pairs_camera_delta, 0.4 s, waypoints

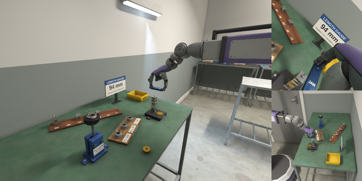R 121 -19 745, -2 94 34, -86 -19 47, 61, tips 15 9 122, 23 85 123, 6 85 123, -8 29 64, -17 31 56. Base. Camera 400, 1 -94 -33

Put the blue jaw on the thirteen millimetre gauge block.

position x=+5 y=+20 z=-12 rotation rx=-0.6 ry=+0.0 rz=-0.2 grip=-15 thumb thumb_x=+1 thumb_y=+27 thumb_z=-5 index index_x=-1 index_y=-13 index_z=+0 middle middle_x=-1 middle_y=-15 middle_z=-3 ring ring_x=+0 ring_y=+0 ring_z=-1 little little_x=+0 little_y=+0 little_z=+1
